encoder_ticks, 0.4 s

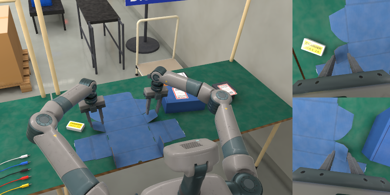R joints 99 18 -92 66 -79 90 -136, 734 -86 57, -1 9 -100, 8 -99 -9, 51. L joints 111 33 -115 78 114 -79 44, 707 239 56, 0 -9 -100, 8 -99 9, 51. Torso joints 513. Base. Camera -318 268 1077, 74 -22 -64, -25 -97 4
3169,2251,1003,2802,1144,3074,504,51,3316,2428,743,2938,3341,1154,2546,51,513,0,0,2048

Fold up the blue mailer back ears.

3180,2210,1041,2772,1178,3069,518,50,3320,2396,787,2917,3383,1157,2564,50,513,0,0,2048
